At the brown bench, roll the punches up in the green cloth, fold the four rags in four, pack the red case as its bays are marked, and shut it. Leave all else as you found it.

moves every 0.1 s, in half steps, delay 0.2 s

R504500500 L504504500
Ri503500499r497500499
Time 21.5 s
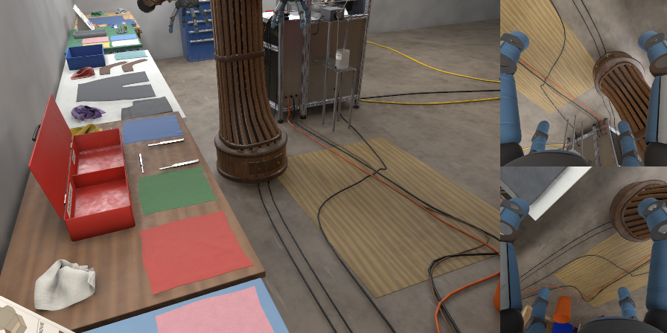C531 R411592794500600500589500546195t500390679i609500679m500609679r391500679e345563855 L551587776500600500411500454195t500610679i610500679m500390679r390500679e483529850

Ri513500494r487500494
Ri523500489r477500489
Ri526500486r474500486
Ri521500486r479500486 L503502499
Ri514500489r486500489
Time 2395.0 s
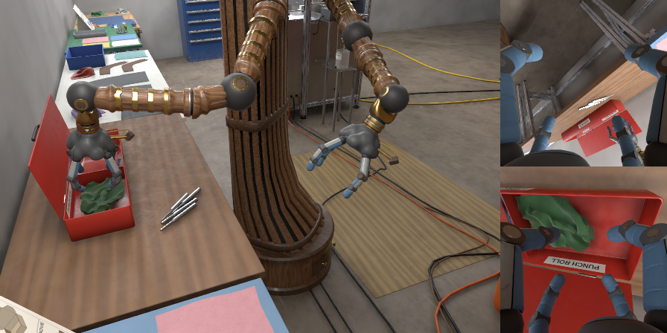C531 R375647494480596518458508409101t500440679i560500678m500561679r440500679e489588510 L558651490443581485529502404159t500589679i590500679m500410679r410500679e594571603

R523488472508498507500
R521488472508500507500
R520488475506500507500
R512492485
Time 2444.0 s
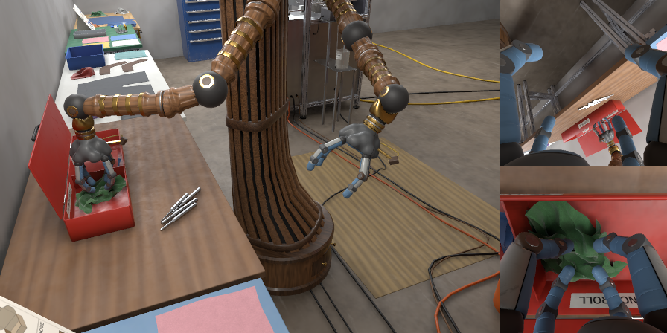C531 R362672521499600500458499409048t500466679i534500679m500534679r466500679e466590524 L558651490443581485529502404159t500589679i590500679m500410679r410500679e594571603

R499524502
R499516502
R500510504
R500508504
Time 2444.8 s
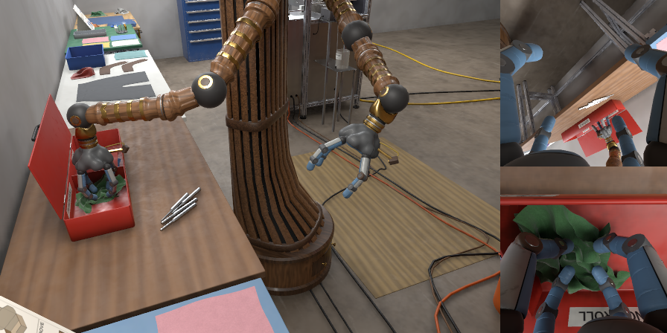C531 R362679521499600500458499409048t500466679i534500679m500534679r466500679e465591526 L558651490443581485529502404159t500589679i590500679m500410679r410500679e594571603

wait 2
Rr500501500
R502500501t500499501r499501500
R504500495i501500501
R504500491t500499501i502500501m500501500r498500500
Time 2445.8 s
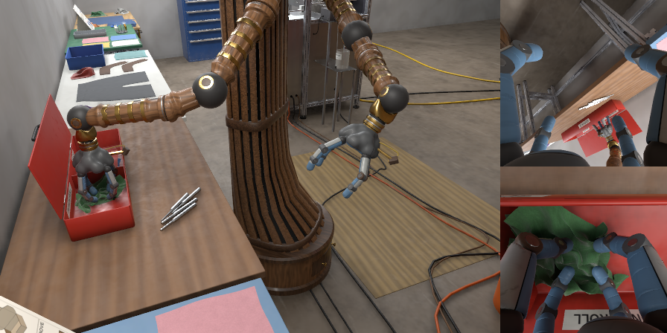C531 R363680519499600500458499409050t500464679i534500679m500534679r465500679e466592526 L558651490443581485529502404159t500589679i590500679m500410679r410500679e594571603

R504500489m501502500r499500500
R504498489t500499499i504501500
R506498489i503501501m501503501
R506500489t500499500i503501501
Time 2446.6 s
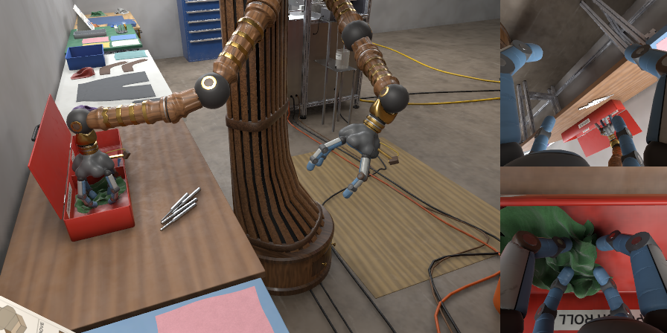C531 R365680512499600500458499409055t500463679i539500679m500537679r463500679e468591524 L558651490443581485529502404159t500589679i590500679m500410679r410500679e594571603

R501500496m500505500
R501500496t500496500i503500500m500504500r495500500
R502498494i503500500m500503500
R504498495t500495500i504500500m500505500r496500500
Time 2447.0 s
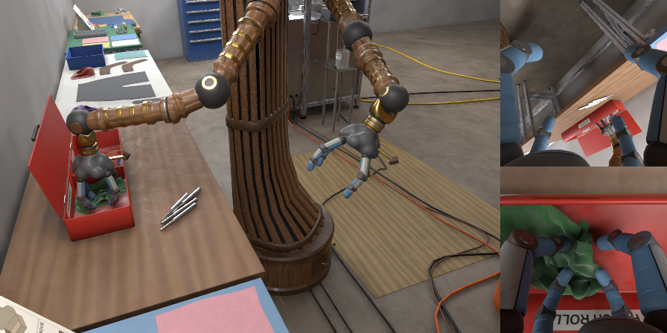C531 R366680511499600500458499409062t500459679i541500679m500541679r460500679e468591524 L558651490443581485529502404159t500589679i590500679m500410679r410500679e594571603

R504500495r497500500
R501500496t500496500i504500500m500504500r496500500
R501498496i504500500
R502500494t500496500i505500500m500504500r496500500
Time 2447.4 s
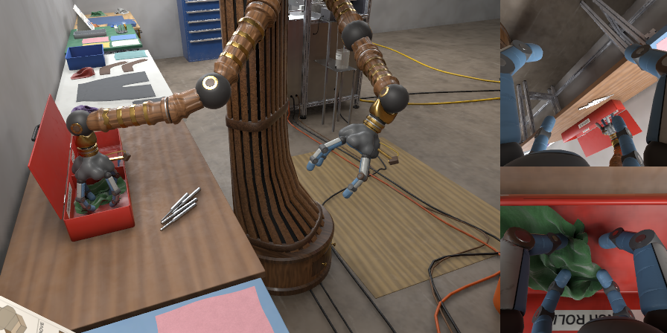C531 R366680509499600500458499409073t500454679i545500679m500546679r455500679e469591523 L558651490443581485529502404159t500589679i590500679m500410679r410500679e594571603

R502500494m500503500r497500500
R504498495t500495500i505500500m500504500r495500500
R504498495
R501500496t500496500i505500500m500504500r496500500
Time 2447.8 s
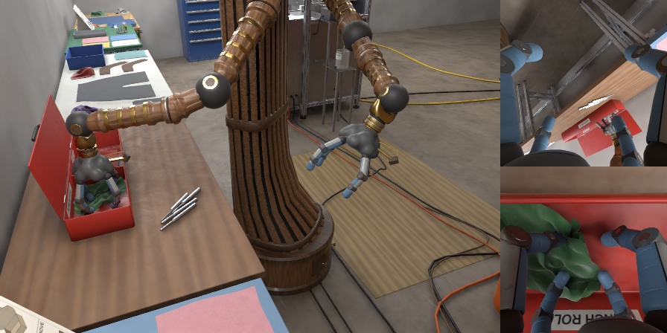C531 R367680508499600500458499409081t500450679i549500679m500550679r451500679e469591523 L558651490443581485529502404159t500589679i590500679m500410679r410500679e594571603

R501500496i503500500r497500500
R501500496t500496500i505500500m500505500r496500500
R502500494i505500500
R502500494t500495500i507500500m500504500r496500500
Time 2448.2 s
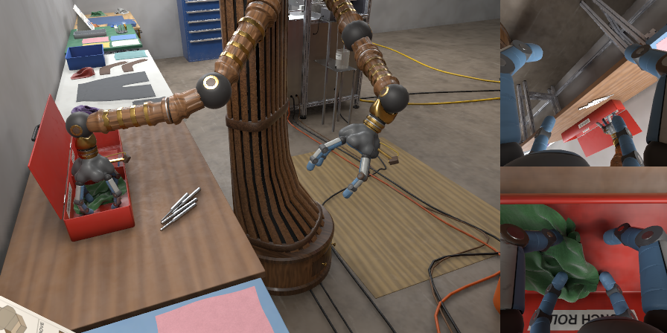C531 R367680506499600500458499409089t500445679i554500679m500554679r446500679e469591523 L558651490443581485529502404159t500589679i590500679m500410679r410500679e594571603

R504500495t500496500i506500500r497500500
R504500495t500494500i508500500m500504500r496500500
R503500497
R501498496i505501500r497500500
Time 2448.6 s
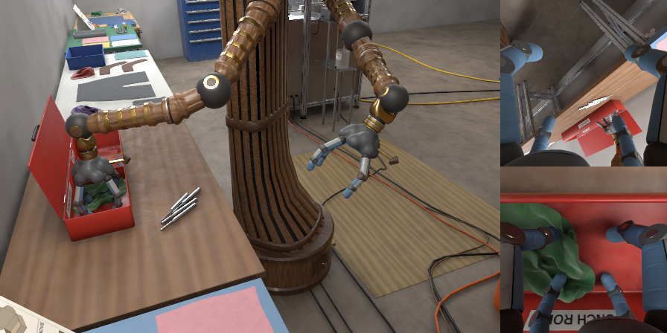C531 R368681504499600500459500409099t500440679i559500679m500558679r442500679e469590522 L558651490443581485529502404159t500589679i590500679m500410679r410500679e594571603

hold
Rm500498500r501500500
Rt500504500i493500500m500493499r507500499
Rt500509499i487500499m500488498r513500498
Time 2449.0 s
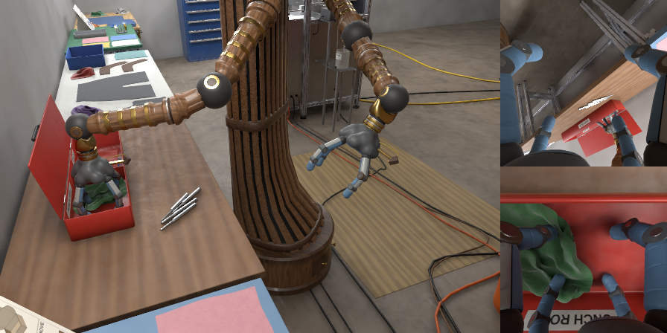C531 R368681503499600500459499409105t500436679i565500679m500561679r439500679e470590522 L558651490443581485529502404159t500589679i590500679m500410679r410500679e594571603

Rt500512498i483500497m500485496r516500496
Ri489500498m500490498r510500498
Rt500505500m500495500r505500500
Ri500500501m500500502r500500502
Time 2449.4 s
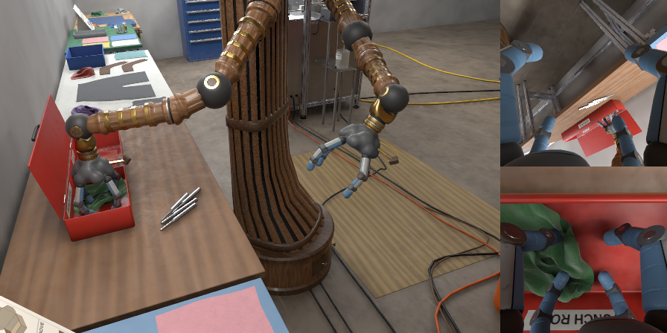C531 R368680503499600500458499409081t500446677i551500677m500547676r453500676e470590522 L558651490443581485529502404159t500589679i590500679m500410679r410500679e594571603

hold
Rm500501501
R500488504t500500501i501500501m500501501r499500501
R500470504m500501501e500486489
R499458502
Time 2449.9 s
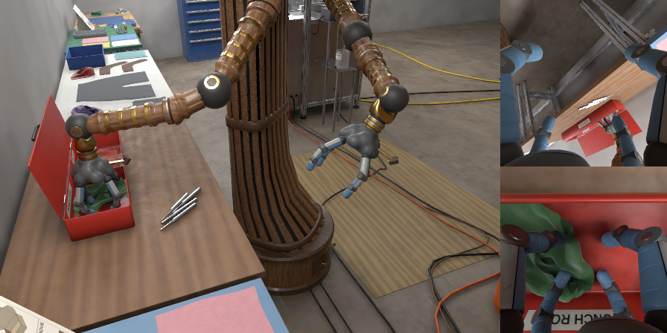C531 R368680504499600500458499409078t500449678i549500677m500546678r454500678e470590522 L558651490443581485529502404159t500589679i590500679m500410679r410500679e594571603

R500452500t500498501i503500501m500506501r494500501
R503452499502500501500t500493500i508500501m500511500r488500500
R505452493505500504500t500490500i510500501m500513500r487500500
R509452488508500507500
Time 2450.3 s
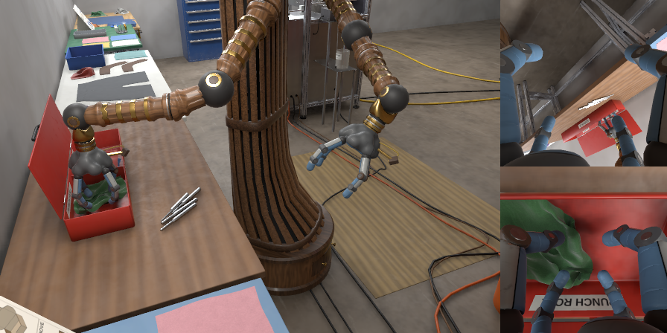C531 R368671503499600500458499409082t500448679i552500679m500550679r451500679e471588519 L558651490443581485529502404159t500589679i590500679m500410679r410500679e594571603

R510452485510500508500
R510452485510500508500t500499500
R509452486510500508500e523490479
R509452488509500510500
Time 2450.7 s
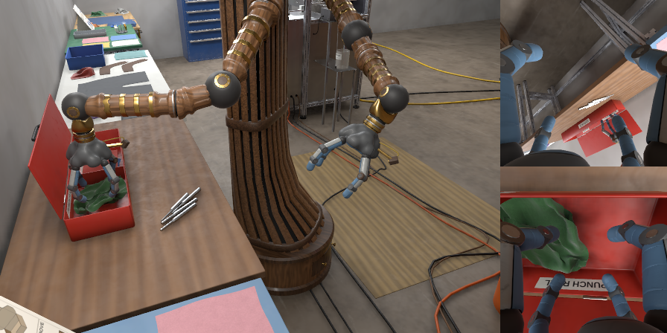C531 R370661500493600505458502409102t500439679i560500679m500561679r440500679e477587515 L558651490443581485529502404159t500589679i590500679m500410679r410500679e594571603

R509452486509500510500
R511460483510498508500
R516474480508498507500
R518486479508500507500t500501500
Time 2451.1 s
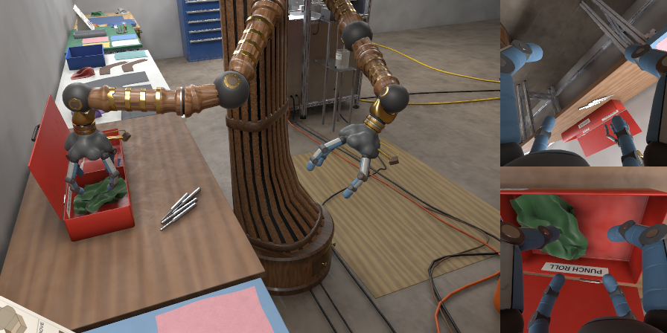C531 R372652497487598511458505409102t500439679i560500679m500561679r439500679e483587511 L558651490443581485529502404159t500589679i590500679m500410679r410500679e594571603

R519490477508500507500
R518488479506498507500
R518488479506498507500
R518488479506500507500m500499500r501500500
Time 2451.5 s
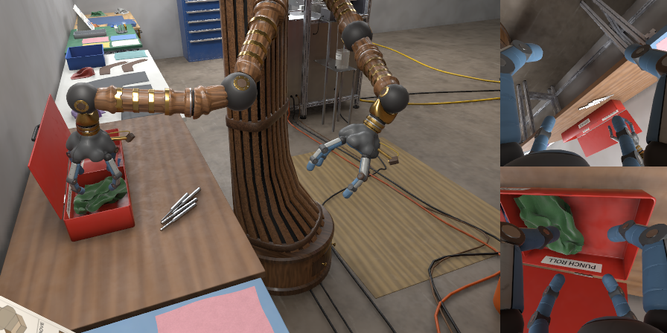C531 R376647492480596518459508409102t500439679i560500679m500561679r439500679e488587510 L558651490443581485529502404159t500589679i590500679m500410679r410500679e594571603

R519488477506498507500
R518488479508498507500
R519488477508498507500
R514490484505500504500
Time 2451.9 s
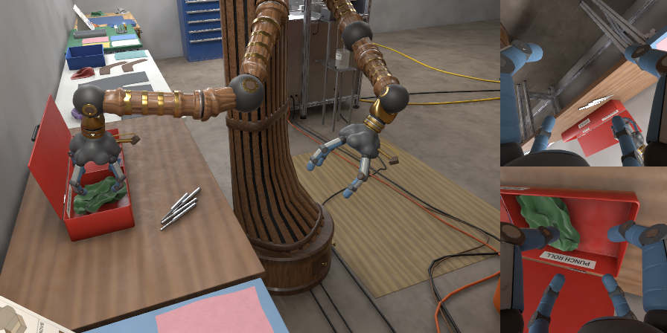C531 R380645487475594522459511409101t500440679i560500679m500560679r440500679e493589509 L558651490443581485529502404159t500589679i590500679m500410679r410500679e594572603

R507494494
R502498501500500500500
hold
R499498504
